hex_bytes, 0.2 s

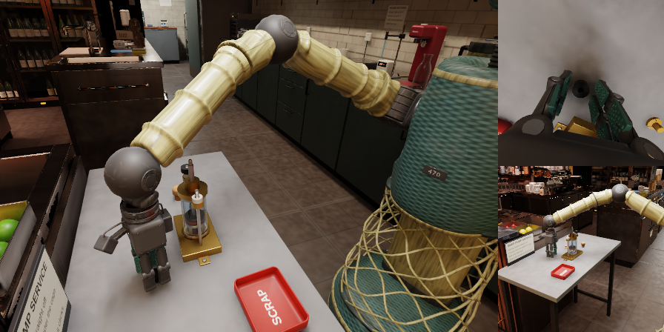R -184 466 393, -1 100 0, -58 -1 82, 42. Base. Camera 496, 1 48 87, 100 -3 0

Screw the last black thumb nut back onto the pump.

7FB7FF8338008008009F8800800800
